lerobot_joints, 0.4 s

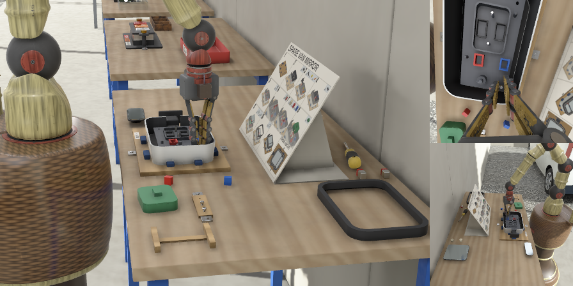R joints 21 -2 39 114 0 30 79, 406 -145 60, 0 0 -100, 99 -17 0, 12. Torso joints 229. Base. Camera -467 -1617 658, 50 80 -33, 85 -53 1
{"j1.pos": 21.1, "j2.pos": -2.0, "j3.pos": 38.8, "j4.pos": 113.5, "j5.pos": -0.2, "j6.pos": 29.6, "j7.pos": 78.6, "grip.pos": 9, "t1.pos": 228.6, "forward.pos": 0.0, "left.pos": 0.0, "turn_left.pos": 0.0}

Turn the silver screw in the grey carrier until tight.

{"j1.pos": 21.6, "j2.pos": -2.5, "j3.pos": 38.9, "j4.pos": 114.2, "j5.pos": -0.2, "j6.pos": 29.2, "j7.pos": 24.5, "grip.pos": 9, "t1.pos": 228.6, "forward.pos": 0.2, "left.pos": 0.1, "turn_left.pos": 0.0}
